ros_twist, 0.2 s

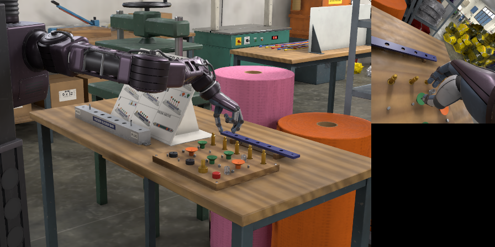R 355 -534 107, 0 1 -100, 49 -87 0, 23, tips 13 21 104, 20 57 105, 5 57 106, -8 34 55, -18 33 50. Base. Camera -1039 -1154 550, 85 46 -27, 48 -88 0

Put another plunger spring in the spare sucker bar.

twist: {linear: {x: -0.046, y: -0.186, z: -0.074}, angular: {x: 0.02, y: 0.01, z: -0.10}}
gripper: {position: 0.023}
thumb: {thumb_x: 0.000, thumb_y: 0.000, thumb_z: 0.000}
index: {index_x: 0.000, index_y: 0.000, index_z: 0.000}
middle: {middle_x: 0.000, middle_y: 0.000, middle_z: 0.000}
ring: {ring_x: 0.000, ring_y: 0.000, ring_z: 0.000}
little: {little_x: 0.000, little_y: 0.000, little_z: 0.000}
cmd_vel: {linear: {x: 0.000, y: 0.000}, angular: {z: 0.00}}
